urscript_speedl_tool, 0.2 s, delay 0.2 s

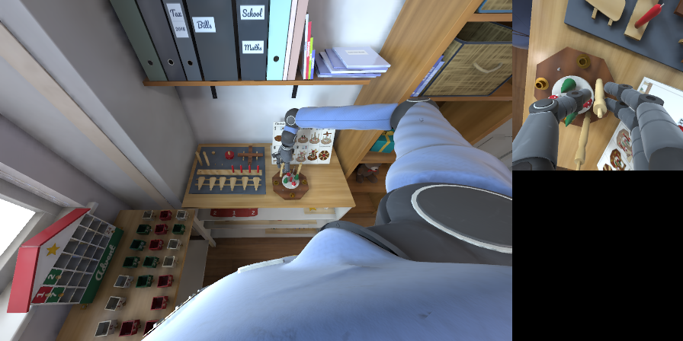R 166 857 658, 0 100 -1, -28 1 96, 20, tips 0 -22 176, 15 21 178, -15 20 178. Base. Head -23 53. Camera 978, 0 80 60, 100 0 0

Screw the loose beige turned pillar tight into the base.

speedl(in_tool([-0.006, 0.005, -0.001, 0.02, -0.03, -1.79]), a=5)
rq_move(220)
set_thumb([0.000, 0.000, 0.000])
set_index([0.000, 0.000, 0.000])
set_middle([0.000, 0.000, 0.000])
set_base([0.000, 0.000, 0.00])
set_head([0.00, 0.00])
